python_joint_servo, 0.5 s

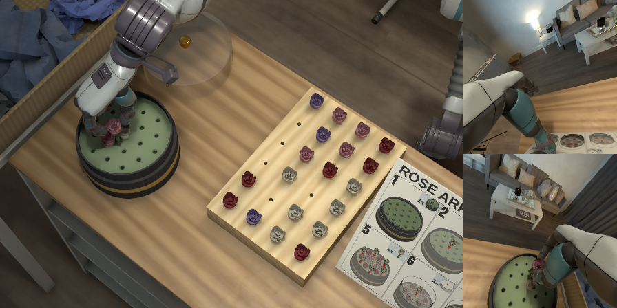R joints -5 88 61 91 64 -82 41, 630 -804 195, 0 1 -100, 71 -71 -1, 15, tips 22 33 153, 23 81 155, 9 55 79. L joints 116 8 -42 89 36 -115 47, 831 -53 295, 0 0 -100, -100 0 0, 119, tips 21 13 152, 30 -130 154, 6 -130 154. Torso joints 281. Camera 1224 -335 1441, -43 -16 -89, -30 95 -3
right.servo_j([-0.083, 1.529, 1.069, 1.580, 1.120, -1.437, 0.707])
right.gripper.move(0.015)
right.move_thumb(0.022, 0.033, 0.153)
right.move_index(0.023, 0.081, 0.155)
right.move_middle(0.009, 0.055, 0.079)
left.servo_j([2.023, 0.138, -0.732, 1.550, 0.623, -2.008, 0.814])
left.gripper.move(0.119)
left.move_thumb(0.021, 0.013, 0.152)
left.move_index(0.030, -0.130, 0.154)
left.move_middle(0.006, -0.130, 0.154)
torso.move(0.281)

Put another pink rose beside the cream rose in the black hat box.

right.servo_j([-0.091, 1.513, 1.052, 1.605, 1.103, -1.416, 0.728])
right.gripper.move(0.000)
right.move_thumb(0.024, 0.044, 0.151)
right.move_index(0.025, 0.069, 0.152)
